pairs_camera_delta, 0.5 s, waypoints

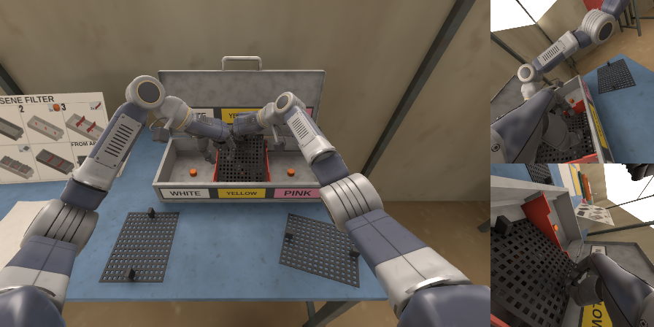R -10 -98 791, -11 19 98, -99 3 -11, 0, tips 15 40 123, 23 48 123, 6 60 126, -10 43 56, -22 42 51. L -64 -14 589, 14 69 71, -98 22 -1, 18, tips 15 -23 124, 15 -70 125, 6 -43 74, -10 -40 66, -22 -39 60. Base. Head 0 45. Camera 616, 0 -70 -71

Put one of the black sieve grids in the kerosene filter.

R: position x=+0 y=+0 z=+0 rotation rx=+0.0 ry=+0.0 rz=+0.3 thumb thumb_x=+7 thumb_y=+30 thumb_z=-15 index index_x=-1 index_y=-1 index_z=+0 middle middle_x=-2 middle_y=-29 middle_z=-19 ring ring_x=+0 ring_y=+0 ring_z=+0 little little_x=+1 little_y=-1 little_z=+1 | L: position x=+27 y=+22 z=+47 rotation rx=+0.6 ry=+8.1 rz=+7.0 grip=+1 thumb thumb_x=+0 thumb_y=+0 thumb_z=+0 index index_x=+0 index_y=+0 index_z=+0 middle middle_x=+0 middle_y=+0 middle_z=-1 ring ring_x=+0 ring_y=+0 ring_z=+0 little little_x=+0 little_y=+0 little_z=+0
